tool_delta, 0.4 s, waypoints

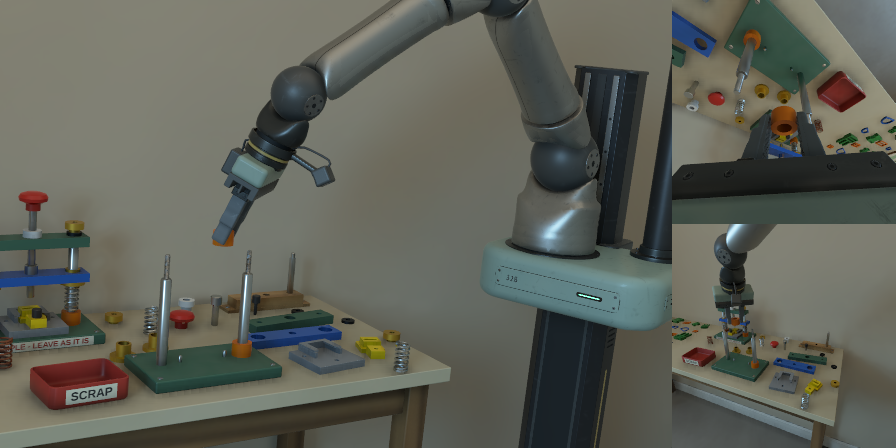R -131 290 1352, -39 92 8, -20 0 -98, 29. Base. Camera 1304, 2 19 98, 100 -9 0

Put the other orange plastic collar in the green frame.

R442540534504500510471
